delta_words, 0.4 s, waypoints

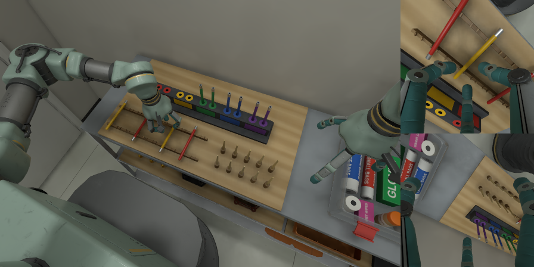R 297 473 185, 0 100 0, -94 0 34, 142, tips 0 -82 147, 71 41 147, -71 41 147. L -141 665 388, 14 99 -2, -69 8 -72, 40, tips 0 28 147, 24 -14 147, -24 -14 147. Base. Camera 1565, -3 89 46, 100 4 0

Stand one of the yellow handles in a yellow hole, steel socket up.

R right 0 L left 12 down 27 near 19 tipaway 2 cw 10 tipleft 8 open 1t500501500i500500501m500500500 B500500500
